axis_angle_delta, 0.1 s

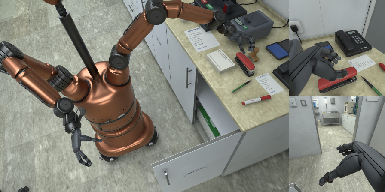R 531 -63 1050, 48 60 -64, 81 -58 7, 81, tips 13 -10 103, 18 89 104, 3 90 105, -11 90 102. L 309 766 1023, 72 -2 -69, -1 -100 1, 30, tips 13 -18 104, 18 -61 105, 3 -61 105, -10 -61 102. Camera 921 137 1832, -58 7 -81, 33 93 -15

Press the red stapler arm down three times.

right position: 0.0 0.0 0.0
left position: 0.2 1.7 -0.2; rotation: 0.22 0.06 -0.97 3.1; gripper: 3.0; thumb: 0.0 0.0 0.0; index: 0.0 0.1 0.0; middle: 0.0 0.0 0.0; ring: 0.0 0.1 0.0
